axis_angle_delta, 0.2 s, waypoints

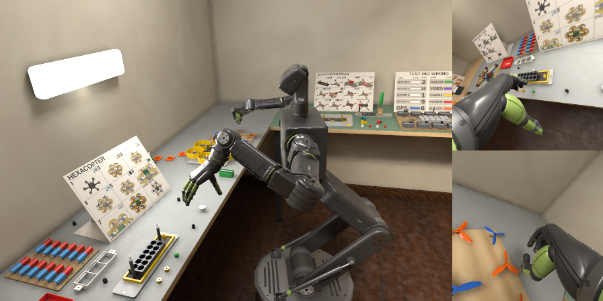R 344 -686 913, 19 -32 -93, 43 -82 37, 8, tips 18 31 106, 18 63 108, 6 43 74, -10 40 66, -21 39 60. L 401 398 1009, 0 -1 -100, -94 -35 0, 96, tips 15 12 123, 21 -106 124, 4 -106 125, -13 -107 122, -28 -104 102. Base. Camera 203 1358 1590, 10 -91 -39, -99 -8 -8

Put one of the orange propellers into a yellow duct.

right position: 0.1 0.0 -4.3; rotation: 0.72 0.44 0.54 0.1; gripper: 0.8; thumb: 0.0 0.0 0.0; index: 0.0 0.0 0.0; middle: 0.0 0.0 0.0; ring: 0.0 0.0 0.1; little: 0.0 0.0 0.0
left position: 0.0 0.0 0.0; rotation: 0.34 0.94 -0.03 0.1
base: 0.0 0.0 0.0
